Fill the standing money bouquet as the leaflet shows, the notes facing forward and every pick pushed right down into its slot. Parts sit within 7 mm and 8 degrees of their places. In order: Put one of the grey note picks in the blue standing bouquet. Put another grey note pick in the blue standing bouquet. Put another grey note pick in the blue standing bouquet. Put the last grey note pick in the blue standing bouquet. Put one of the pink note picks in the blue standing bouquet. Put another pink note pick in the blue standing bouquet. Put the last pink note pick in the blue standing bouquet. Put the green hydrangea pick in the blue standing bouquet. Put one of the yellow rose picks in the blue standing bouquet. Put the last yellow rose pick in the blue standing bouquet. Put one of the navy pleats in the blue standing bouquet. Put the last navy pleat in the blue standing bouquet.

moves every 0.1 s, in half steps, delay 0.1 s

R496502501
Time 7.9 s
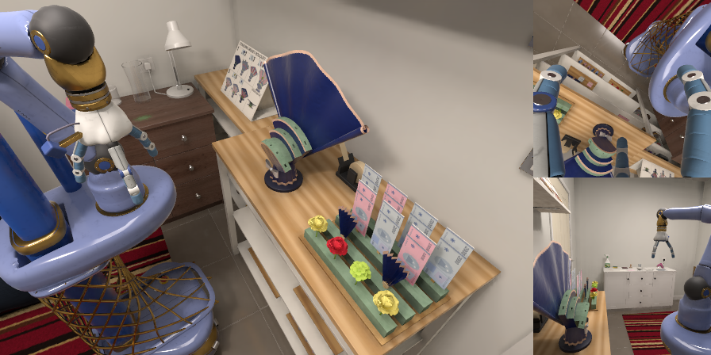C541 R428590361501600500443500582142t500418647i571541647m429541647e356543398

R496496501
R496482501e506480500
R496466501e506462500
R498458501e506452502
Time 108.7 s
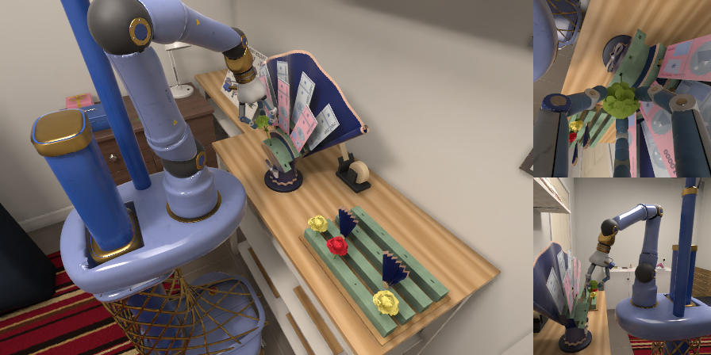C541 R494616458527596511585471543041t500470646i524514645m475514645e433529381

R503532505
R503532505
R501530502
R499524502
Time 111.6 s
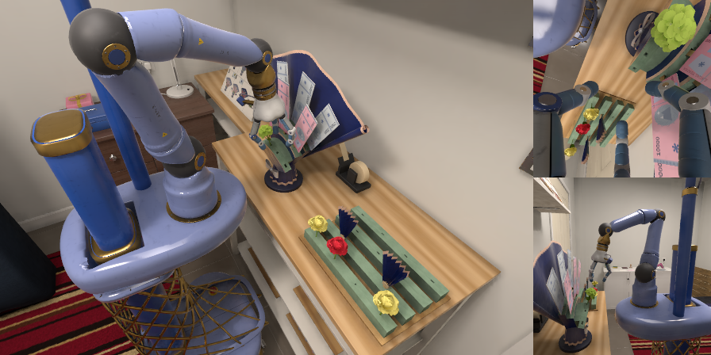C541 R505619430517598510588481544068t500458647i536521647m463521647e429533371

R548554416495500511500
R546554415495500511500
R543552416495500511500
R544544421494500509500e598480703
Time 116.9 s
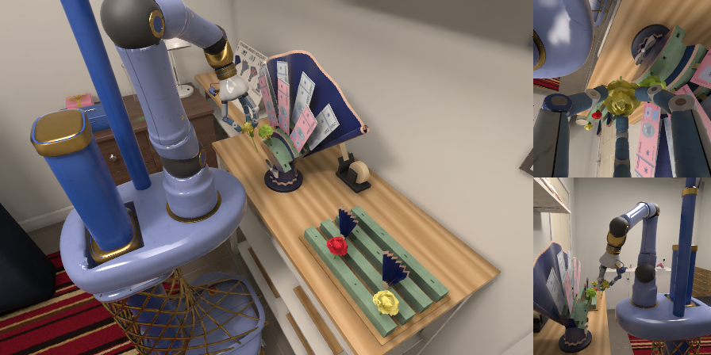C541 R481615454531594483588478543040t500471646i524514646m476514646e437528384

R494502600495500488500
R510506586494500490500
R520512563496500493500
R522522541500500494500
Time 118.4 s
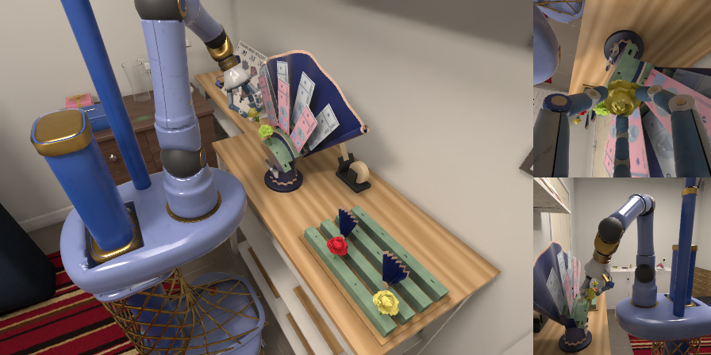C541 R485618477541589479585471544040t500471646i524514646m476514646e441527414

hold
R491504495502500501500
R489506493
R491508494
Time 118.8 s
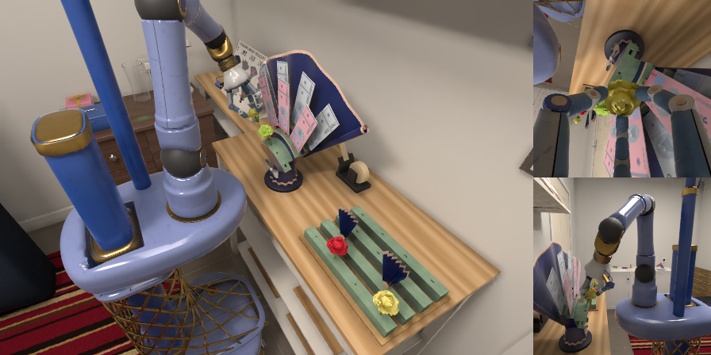C541 R485618477541589479585471544040t500471646i524514646m476514646e441527414

R497510495
R501514496
R503518495
R506524493
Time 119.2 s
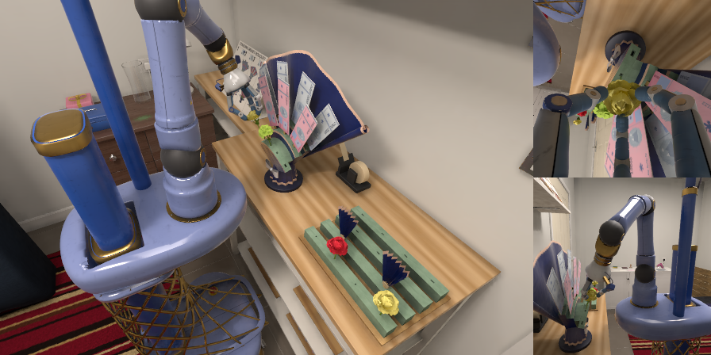C541 R485620476541589479585471544040t500471646i524514646m476514646e441527414

R508528492
R508530492
R508530492
R508528492
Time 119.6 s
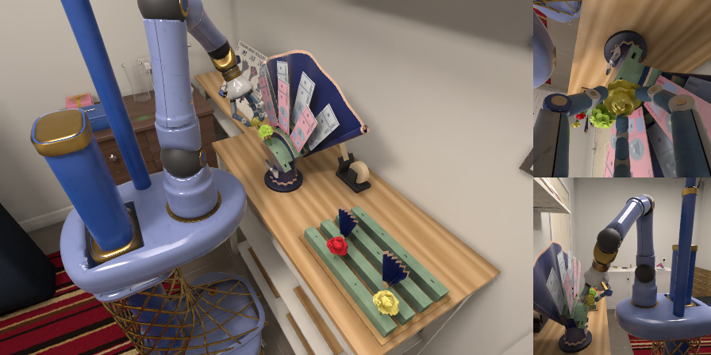C541 R488626475541589479585471544040t500471646i524514646m476514646e442528416

R506524493
R501514496
hold
R499506498
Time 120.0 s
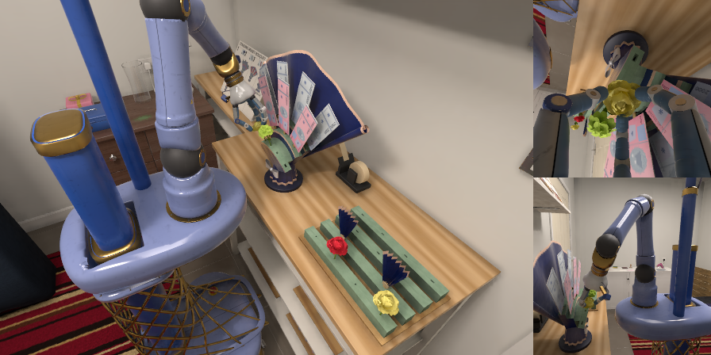C541 R489629474541589479585471544040t500471646i523514646m476514646e442528418

hold
Rt500508498i491494497m510494497
R499504498t500503499i497498499m503498499
R497502497t500499500i501500500m499500500
R496502499t500499500i501501500m499501500
R496500499t500498500i501501500m499501500
Rt500498500i502501500m498501500
R494498498t500494500i506503500m495503500
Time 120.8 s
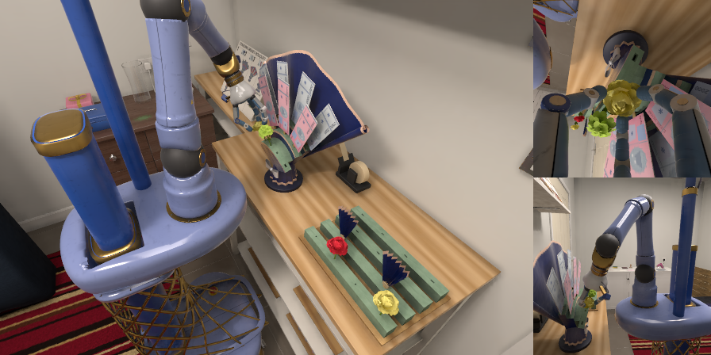C541 R489629474541589479585471544044t500469646i525515646m474515646e442528418

R494498500t500489500i511506500m490506500
R491494502
R489488501
R485478502
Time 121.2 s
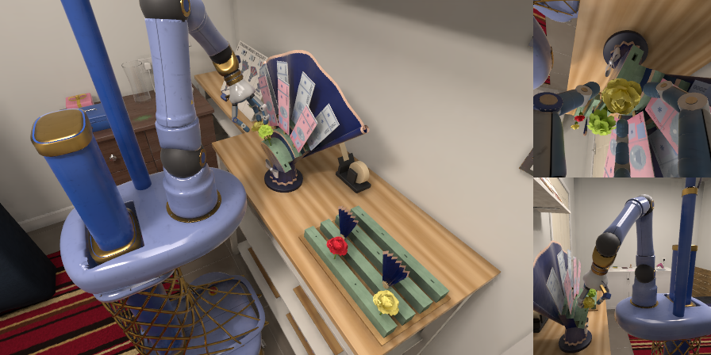C541 R489628474541589479585471544065t500459646i535520646m465520646e442528417

R482468505
R478462506m499500500
R477462492501500502500
R483464471
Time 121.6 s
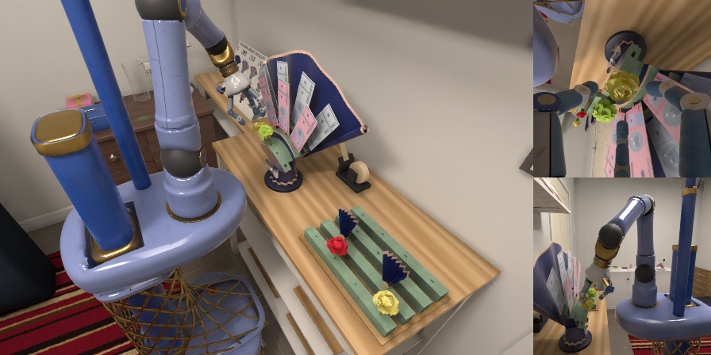C541 R485621475541589480585471544068t500458646i536521646m464521646e441527414

R502466440503498505500
R516466419504498507500
R529472402506500508500
R536482396504500507500
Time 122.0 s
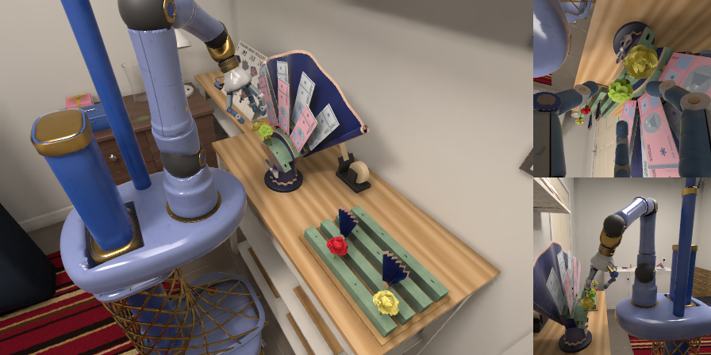C541 R487613462538591483586473544068t500458646i537521646m463521646e439526399

R543494396504500507500e496508445
R545502396502500509500e499510458
R547510397502500509500e497508474
R549516397502500507500e495504488
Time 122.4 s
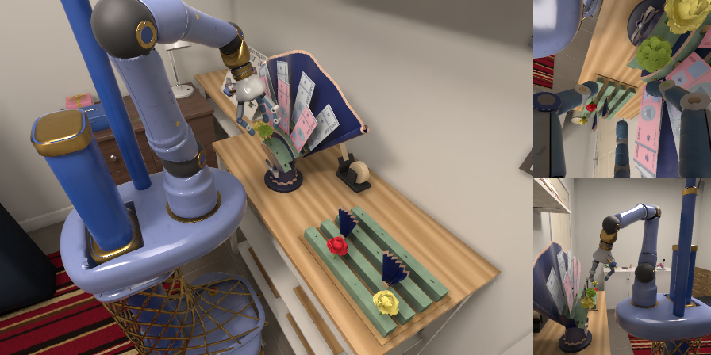C541 R497613441532594487587476544068t500458646i537521646m463521646e435530378

R548522399502500507500e501498502
R550526400502500509500e508494515
R552528400502500509500e517488528
R551528402502498507500e527484536
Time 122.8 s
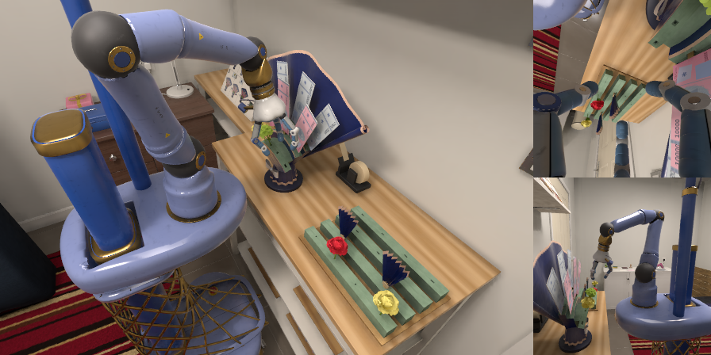C541 R508617420526596490588481544068t500458646i537521646m463521646e431534369

R549528402502498507500e538478543
R548530401502500509500e550476551
R548532401502500509500e563474557
R547530403502500509500e576476558
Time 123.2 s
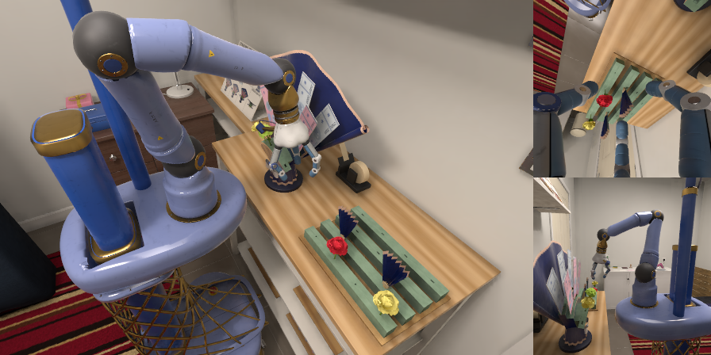C541 R519623400520598493589485544068t500458646i537521646m463521646e432534368

R548528401502500507500e586482544
R551524398501500504500e593496517
R551524398501500504500e597512485
R552528398498500506500e601534455
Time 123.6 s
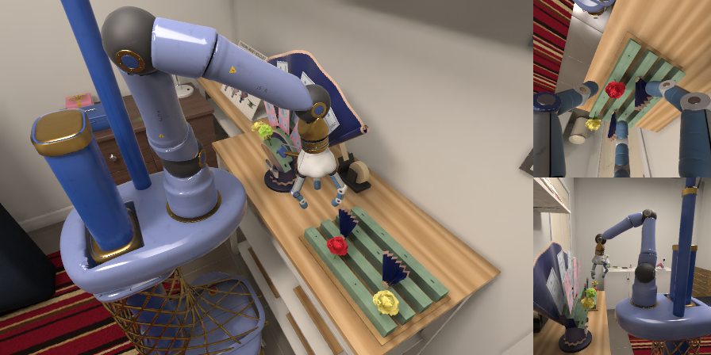C541 R531629380515599496589489544068t500458646i537521646m463521646e442533370

R552532400498500506500e601552432
R552532400500500506500e597564425
R552532400500500506500
R553532403500500506500
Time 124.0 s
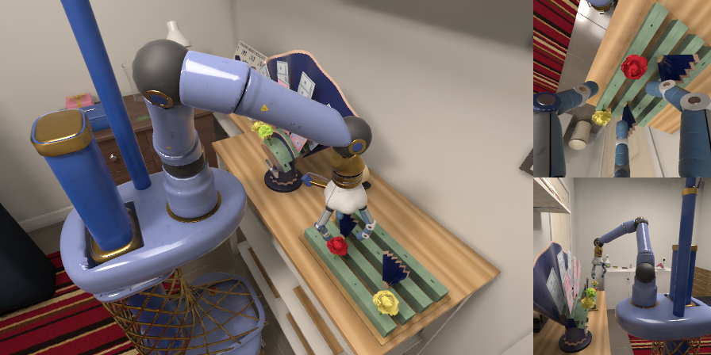C541 R543636360509600498589493544068t500458646i537521646m463521646e455541358

R555534403500500506500
R557534406500500506500
R557536412500500506500
R552536423498500506500
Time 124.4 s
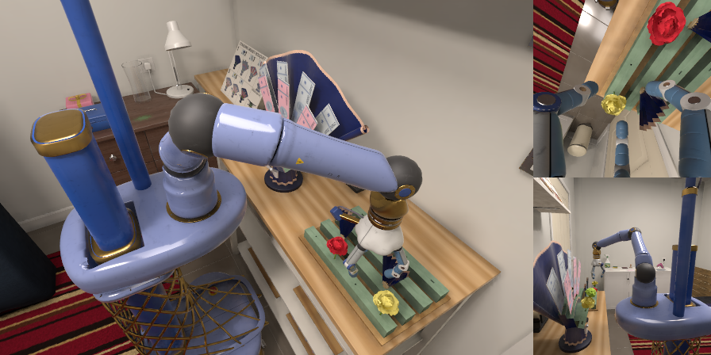C541 R553641342504600500589497545068t500458646i537521646m463521646e468556345

R541538441499500504500
R527536462498500501500
R512524478
hold
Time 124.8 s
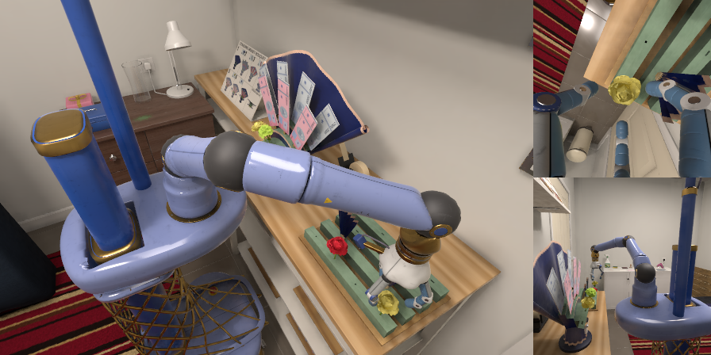C541 R562649330499600501589500545068t500458646i537521646m463521646e479569340

hold
hold
hold
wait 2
R498500499
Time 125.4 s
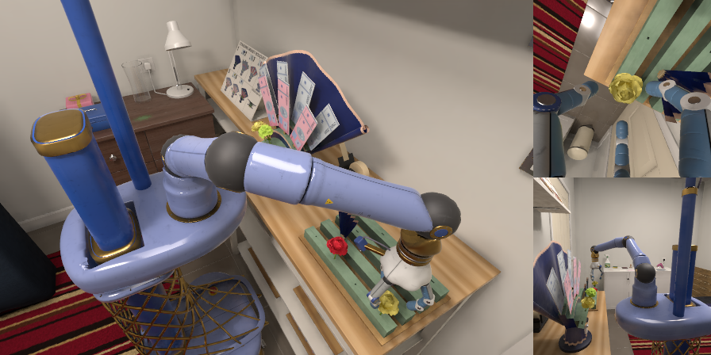C541 R563650329500600500589500545068t500458646i537521646m463521646e480570340

hold
hold
hold
R501516502t500505500i496497500m505497500
R507532506t500511500i491495500m509495500
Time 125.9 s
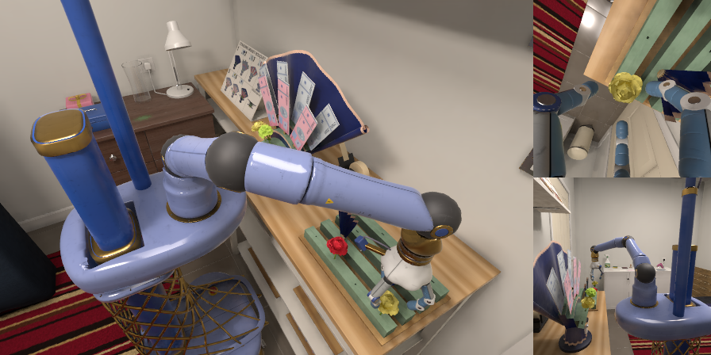C541 R563650329500600500589500545068t500458646i537521646m463521646e480570341

R505540505t500512500i490494500m510494500
R499538502t500510500i490495500m509495500
R496526499t500503499i496498499m504497499
R496514499t500501500i499500500m501500500
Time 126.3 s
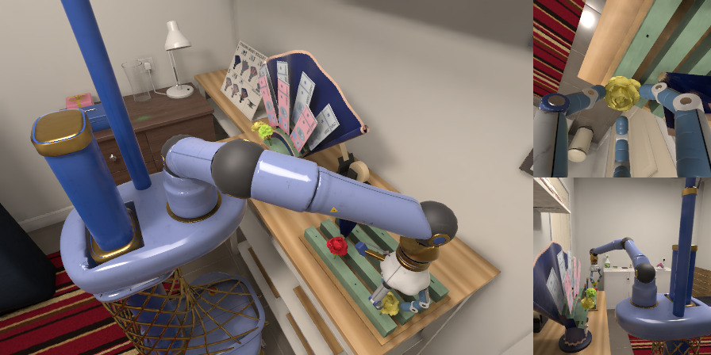C541 R565656330500600500589500545049t500468646i529516646m472516646e482573340

Rt500501500i499500500m501500500
R496502499t500506499i494496499m506497499
Rt500510497i488493496m512493496
R496498499t500512496i487492495m513492495
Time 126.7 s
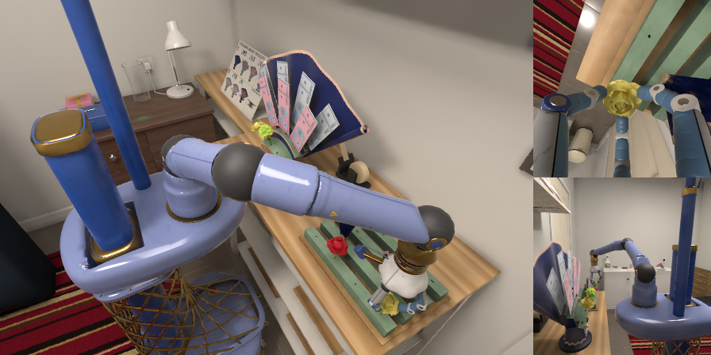C541 R565659330500600500589500545044t500469646i526515646m474515646e482574339

R496490499
R496478499
R496468499
R496462499502502501500
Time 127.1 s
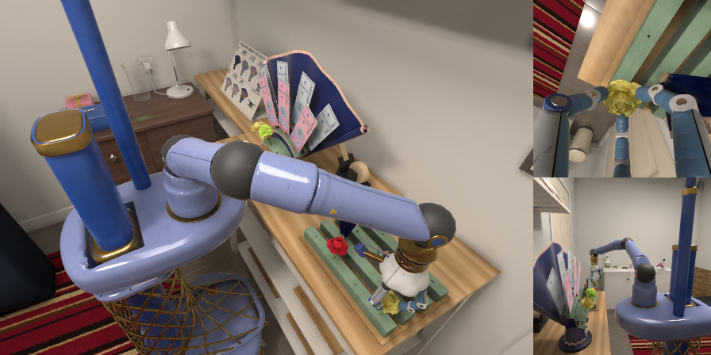C541 R565656330500600500589500545040t500472646i524514646m476514646e482573340

R496460499
R496462499e532498525
R496478499e534504522
hold
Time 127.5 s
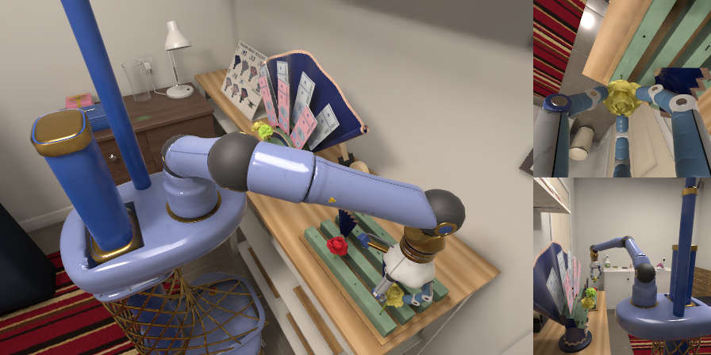C541 R564648330500600501590500544040t500471646i524514646m476514646e481569342

hold
hold
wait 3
R496502501
hold
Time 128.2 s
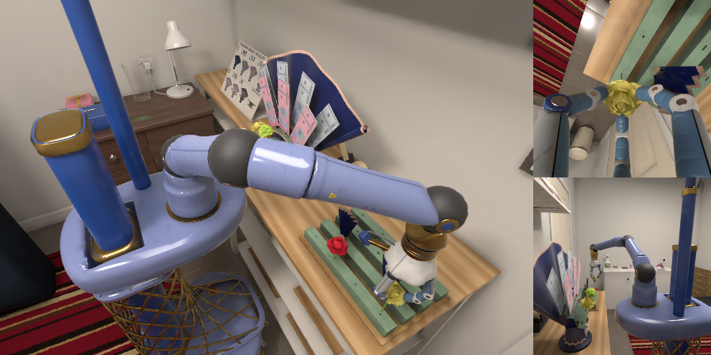C541 R564647330500600501590500544040t500471646i524514646m476514646e481569342

hold
hold
R489480509
R481456524502498499500
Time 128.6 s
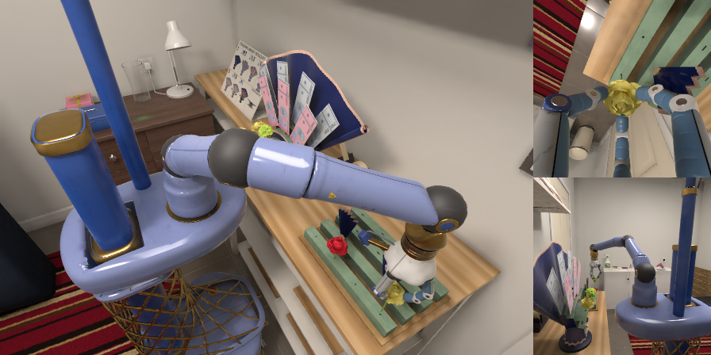C541 R564647330500600501590500544040t500471646i524514646m476514646e481569342

R469444545507498498500
R460444562509498496500
R456444571511498497500
R450444576511498499500
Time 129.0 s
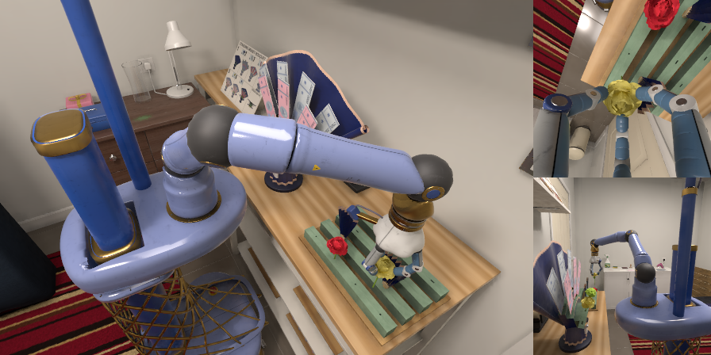C541 R558635341502600504589496545040t500471646i524514646m476514646e474560344

R449450580513500499500
R449456581513500497500e483466531
R446464583513498497500e483468531
R444470586515498498500e484472527
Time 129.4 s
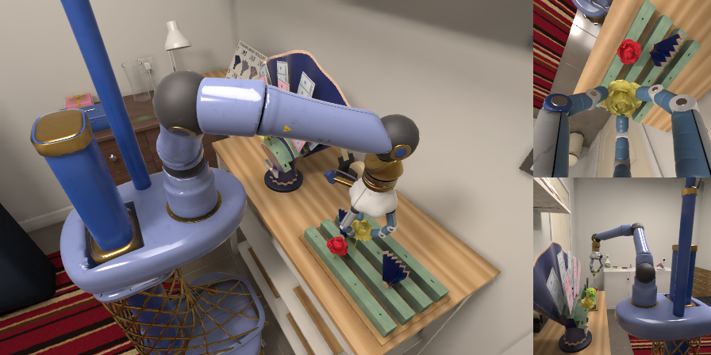C541 R549625358503599511589492545040t500471646i524514646m476514646e463549349

R443476588515498498500
R443482588515498498500
R441486590515498500500
R441486590515498500500
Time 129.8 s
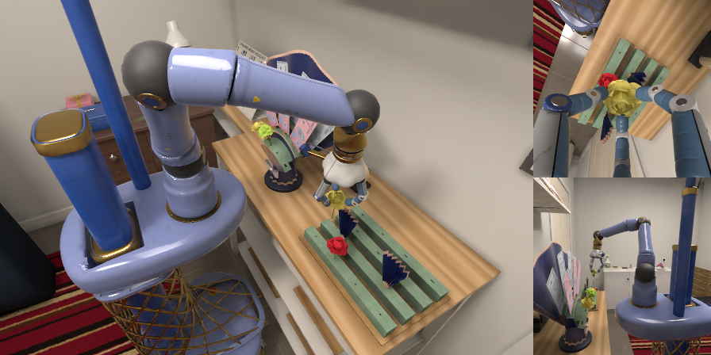C541 R538621378505598520588487545040t500472646i524514646m476514646e451541356

R441486590515498498500
R439488589515498498500
R437488589515498500500
R439488589515498500500e503498505
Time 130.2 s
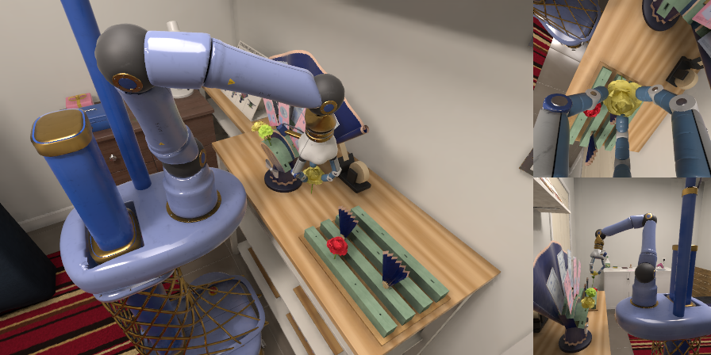C541 R528619395506596527587482545040t500472646i524514646m476514646e441537362

R441490590515496498500
R440490592515496498500
R442492592515498500500
R442492590515498500500
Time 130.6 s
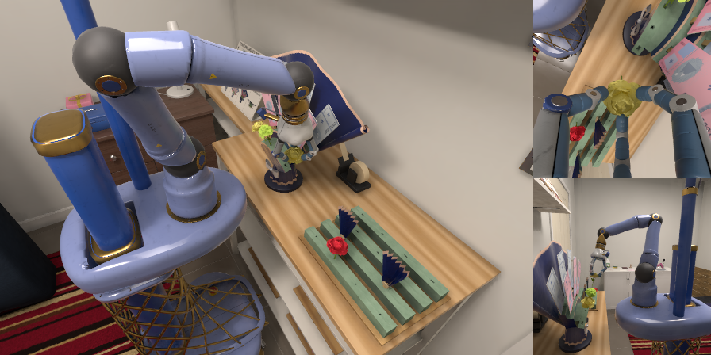C541 R515617417507593535586477545040t500472646i524514646m476514646e434537361

R446494585515498500500
R450496578513498499500
R460506564511498499500
R473514547508498500500e551482526
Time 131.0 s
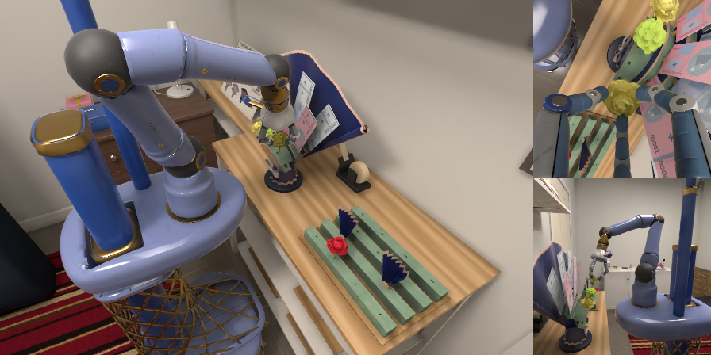C541 R507616432508591541586473544040t500472646i524514646m476514646e431538361

R483510524
R490504508
hold
hold
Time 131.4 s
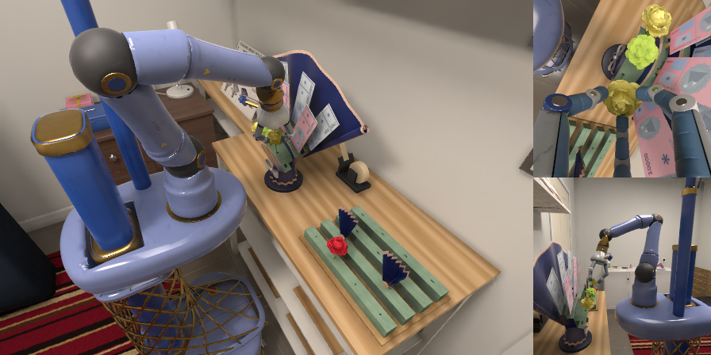C541 R504618439508590543586472543040t500472646i524514646m476514646e432538360

R498500499504500501500
R500502500506500502500
R497508503
R494514507
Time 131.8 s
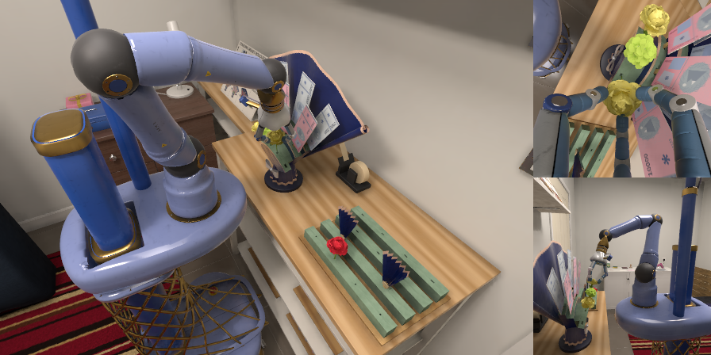C541 R505619439507589545586471543040t500472646i524514646m476514646e433538360

R493520511
R494526513
R494528513
R492526512501500502500
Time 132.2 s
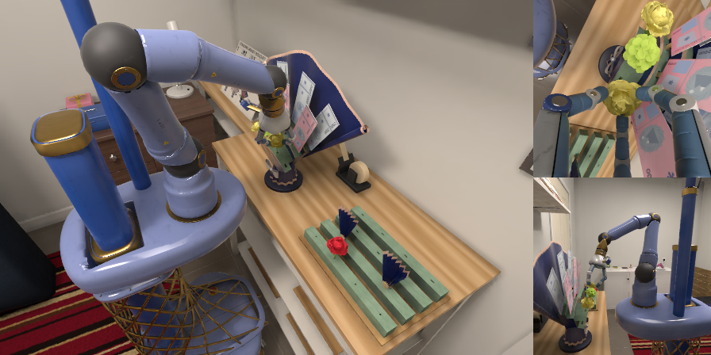C541 R505623441507589545586471543040t500471646i524514646m476514646e436536363

R493524511
R494520509
R490510506
R489502501
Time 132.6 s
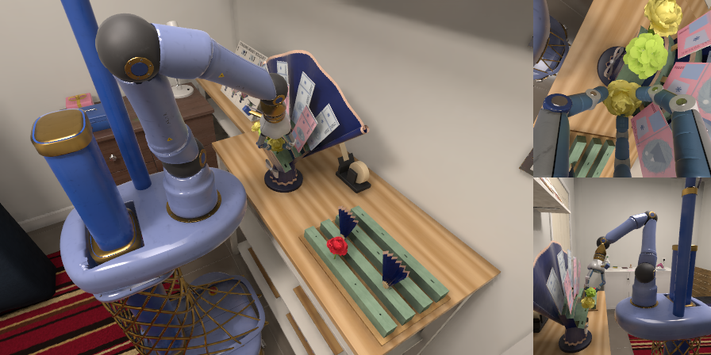C541 R506628444507589545586472543040t500472646i524514646m476514646e440534366

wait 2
R490500499t500505499i494496498m506496498
Rt500500501i499500500m501500500
R490498499t500499500i501500500m499500500
R490496499t500499500i501501500m499501500
R490496497t500498499i502501500m498501500
R490496497t500498500i503501500m498501500
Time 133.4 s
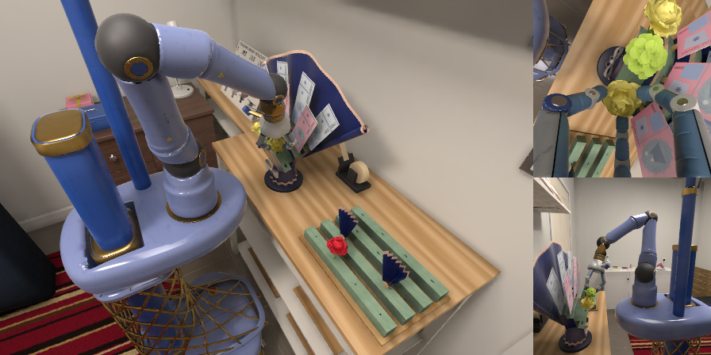C541 R505628444507589545586472542043t500470647i525515646m475515646e440534366

R491494495t500491500i508504500m492505500
R489492495t500490500i509505500m491505500
R490484491
R489476487i505503500
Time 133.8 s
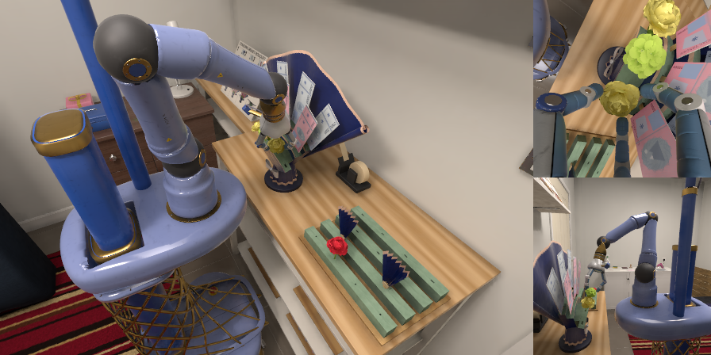C541 R505627444507589545586472542058t500462647i532518646m468519646e440535366

R491466479m498501500
R490462475500500500500
R491468471
R493480465498500501500
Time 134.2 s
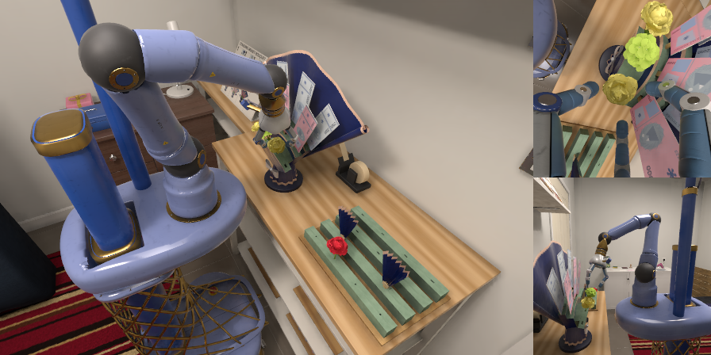C541 R505621440507589545586471542067t500458646i536521646m464521646e434537362

R510494455495500505500
R527508447494500507500e558480532
R544518437492500508500e574476541
R553524427488500507500e584474550
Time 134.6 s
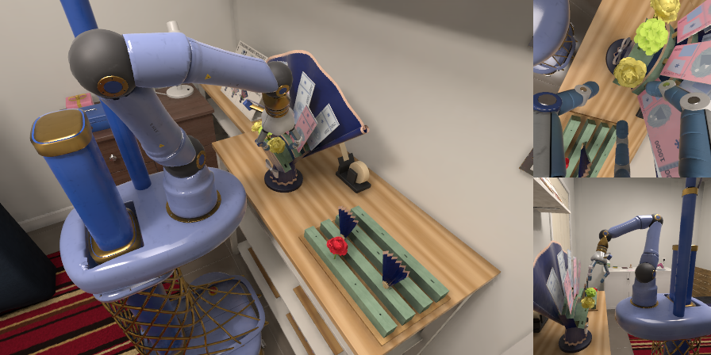C541 R508619431506590543587474543067t500458646i536521646m464521646e433538360

R557526426488500507500e592478550
R562528426486500505500e601486542
R568528425484502504500e608498529
R571528428484502504500e612512514
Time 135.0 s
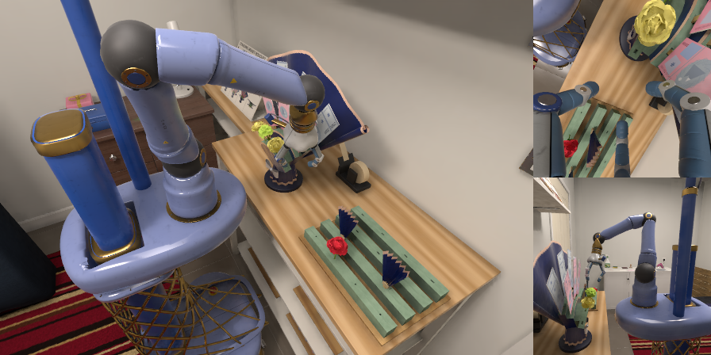C541 R521625416501593536587482545067t500458646i536521646m464521646e445536364

R572528433484502504500
R572530433484502504500
R572530433484502504500
R572532434486502505500
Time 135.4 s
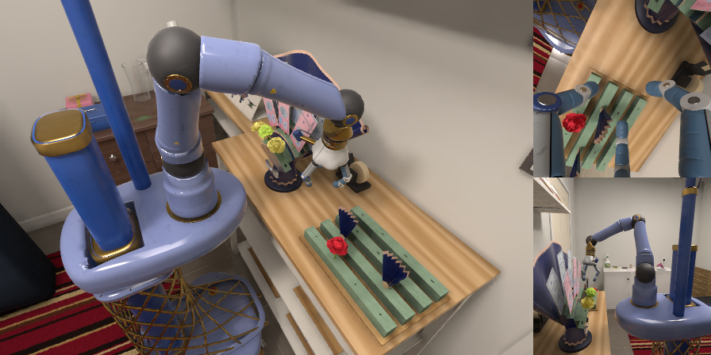C541 R537630402497596527588490546067t500458646i536521646m464521646e461539363

R566532441486502505500
R555532451487502503500
R539534465489502501500
R523534477
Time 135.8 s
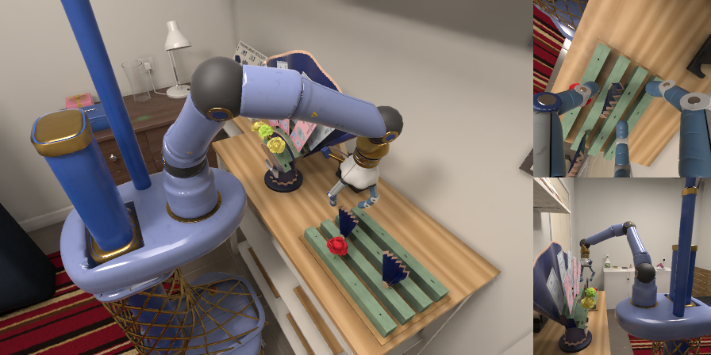C541 R550636390493598520589497545067t500458646i536521646m464521646e476548359

R509524488
hold
hold
hold
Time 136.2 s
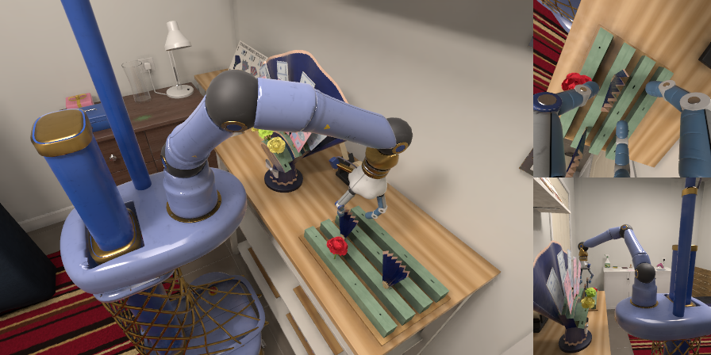C541 R555642386492598517589500545067t500458646i536521646m464521646e480552358

R496500499500500500500
hold
R494508498t500505500i496498500m504498500
R492522498498500499500
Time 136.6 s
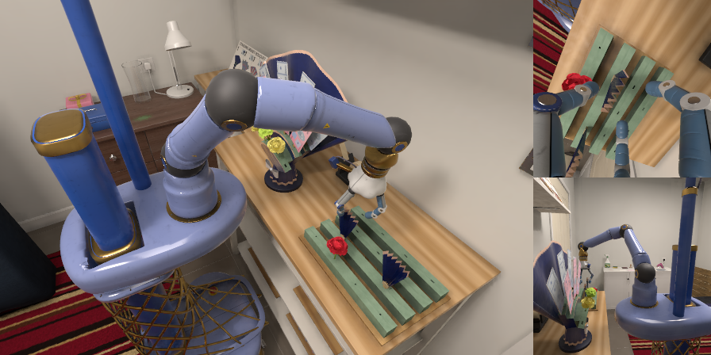C541 R555642386492598516589500545067t500459646i536521646m464521646e480552358

R490534497i496498500m504498500e541524509
R492540500t500505500i496498500m504498500e544526508
R492532498i496497500m504498500
R493518496t500504500m504498500
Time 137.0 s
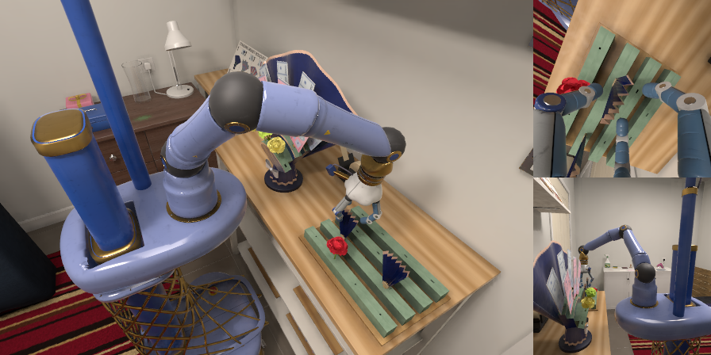C541 R554648386492598515589500545058t500464646i532519646m468519646e481553358

R493508496t500504500i496498500m504497500
R492502498t500504500i496498500m504497500
Rt500504500i496498500
Rt500504500i496498500m504498500
